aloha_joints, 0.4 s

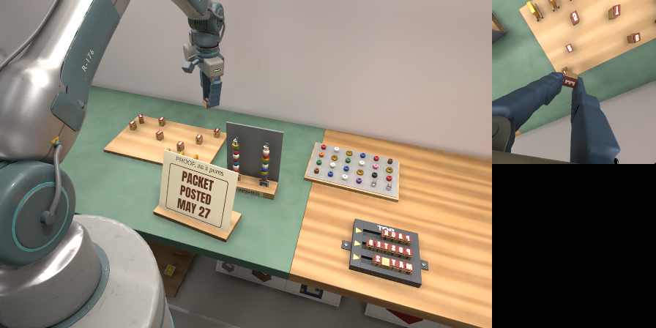R joints 16 53 74 2 53 43, 687 -178 143, 2 2 -100, 86 50 3, 19. Torso joints 294. Base. Camera -249 -298 686, 76 0 -65, 2 -100 2
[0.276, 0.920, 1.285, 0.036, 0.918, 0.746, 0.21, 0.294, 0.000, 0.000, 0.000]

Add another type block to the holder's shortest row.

[0.458, 0.861, 1.320, 0.064, 0.953, 0.085, 0.17, 0.294, 0.000, 0.000, 0.000]
